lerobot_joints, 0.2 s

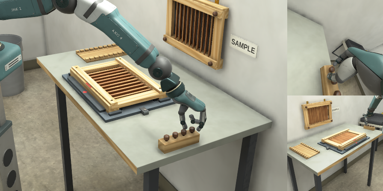R joints 91 68 63 13 0, 66 -736 45, 0 0 -100, -1 -100 0, 17, tips 15 24 124, 16 69 125, 6 44 74. Torso joints 748. Base. Camera -1109 -831 763, 87 19 -46, 23 -97 1
{"j1.pos": 90.7, "j2.pos": 67.6, "j3.pos": 62.8, "j4.pos": 12.6, "j5.pos": -0.2, "grip.pos": 18, "thumb_x.pos": 15.0, "thumb_y.pos": 24.4, "thumb_z.pos": 124.1, "index_x.pos": 15.6, "index_y.pos": 69.2, "index_z.pos": 125.0, "middle_x.pos": 6.5, "middle_y.pos": 43.7, "middle_z.pos": 74.3, "t1.pos": 748.4, "forward.pos": 0.0, "left.pos": 0.0, "turn_left.pos": 0.0}

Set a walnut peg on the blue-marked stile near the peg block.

{"j1.pos": 90.6, "j2.pos": 67.7, "j3.pos": 62.8, "j4.pos": 12.4, "j5.pos": -0.1, "grip.pos": 17, "thumb_x.pos": 15.0, "thumb_y.pos": 26.3, "thumb_z.pos": 124.1, "index_x.pos": 15.1, "index_y.pos": 67.7, "index_z.pos": 125.0, "middle_x.pos": 6.4, "middle_y.pos": 43.8, "middle_z.pos": 74.5, "t1.pos": 748.5, "forward.pos": 0.0, "left.pos": 0.0, "turn_left.pos": 0.0}
